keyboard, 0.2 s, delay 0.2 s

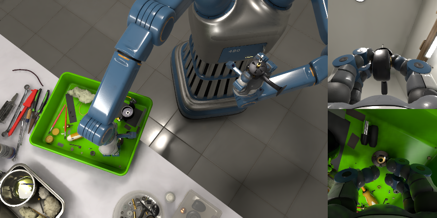R -175 869 168, 2 100 5, 0 5 -100, 8, tips 0 -16 108, 15 15 110, -15 15 110. L 228 589 293, -19 -98 -8, -77 20 -60, 22, tips 0 23 115, 15 -22 117, -15 -22 117. Camera 901, 0 95 31, 100 0 0

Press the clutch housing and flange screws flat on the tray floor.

R> a3 f1 w2 i1 e8 x7 thumb 0 2 -4 index 0 -1 -3 middle 0 -2 -3 L> x15
